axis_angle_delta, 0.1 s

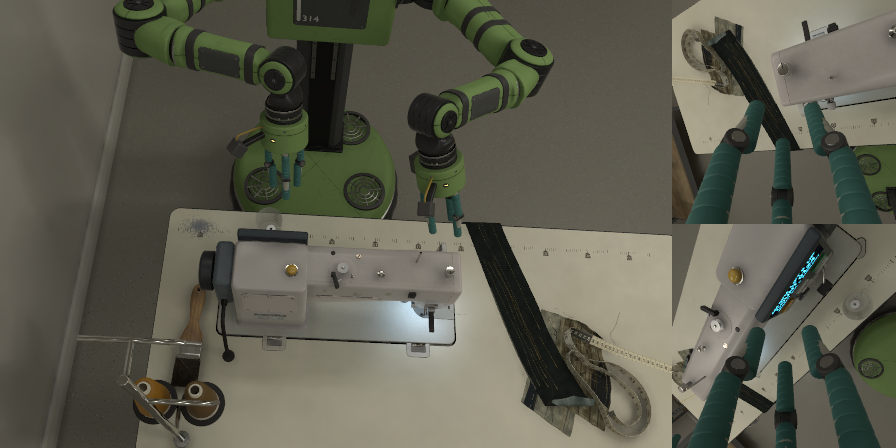R 539 -70 318, 42 4 -91, -36 -91 -21, 37. L 605 227 325, 41 28 -87, 21 -96 -20, 40. Camera 1134 -35 1411, -43 5 -90, -3 100 7

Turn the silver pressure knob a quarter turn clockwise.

right position: 0.0 0.0 0.0; rotation: 0.71 0.70 0.11 0.1
left position: 2.9 -0.2 -2.3; rotation: 0.12 0.28 0.95 8.9; gripper: 4.0
